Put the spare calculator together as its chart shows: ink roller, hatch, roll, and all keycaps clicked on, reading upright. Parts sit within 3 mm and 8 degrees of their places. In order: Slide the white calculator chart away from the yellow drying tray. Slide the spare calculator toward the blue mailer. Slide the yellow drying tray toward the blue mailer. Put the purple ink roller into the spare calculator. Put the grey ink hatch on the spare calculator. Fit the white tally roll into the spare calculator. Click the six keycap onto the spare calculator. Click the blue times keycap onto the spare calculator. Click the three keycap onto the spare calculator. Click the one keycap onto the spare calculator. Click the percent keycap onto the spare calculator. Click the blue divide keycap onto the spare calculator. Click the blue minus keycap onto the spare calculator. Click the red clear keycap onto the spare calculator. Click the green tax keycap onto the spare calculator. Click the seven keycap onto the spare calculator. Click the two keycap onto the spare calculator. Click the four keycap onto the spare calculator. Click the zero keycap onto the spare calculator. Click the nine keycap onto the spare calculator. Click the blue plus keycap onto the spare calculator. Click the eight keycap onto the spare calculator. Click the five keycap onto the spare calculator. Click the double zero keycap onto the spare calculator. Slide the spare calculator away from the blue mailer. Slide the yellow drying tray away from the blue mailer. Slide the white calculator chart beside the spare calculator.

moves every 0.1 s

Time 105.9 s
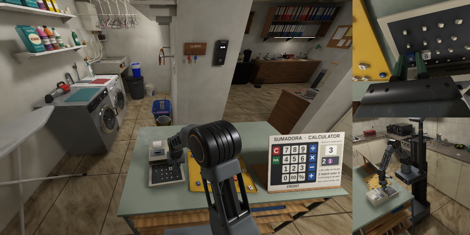C535 R501664357500600501401500485023e523555301

R500498500
R500494500
R507491502500502500500
R518489505500506500500
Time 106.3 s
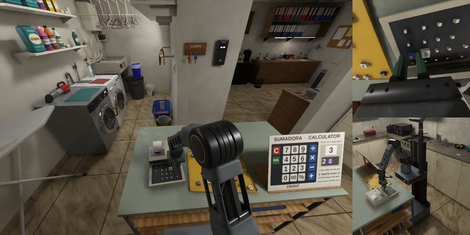C535 R502662358500600501401500486023e524554300

R533492509500510500500
R547498513500514500500
R555505516500517500500
R557509516500518500500
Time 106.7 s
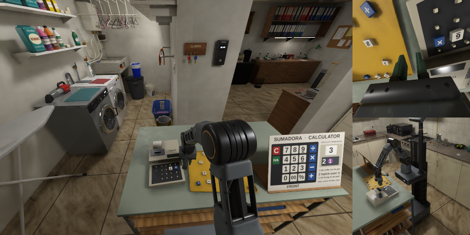C535 R520661363500600500400500506023e532554302

R552512514499516500500
R544514512500513499500
R531514509500509499500
R517512505500505499500
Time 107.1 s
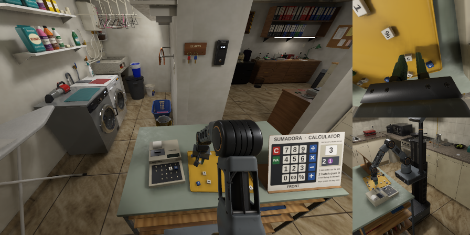C535 R539666368500600500403500525023e540558308

R508509502
hold
hold
hold
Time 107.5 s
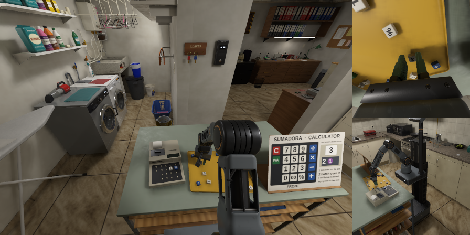C535 R541668369500600500404500527023e540559309

hold
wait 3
R499504500
R499508501500499501500
R499509501
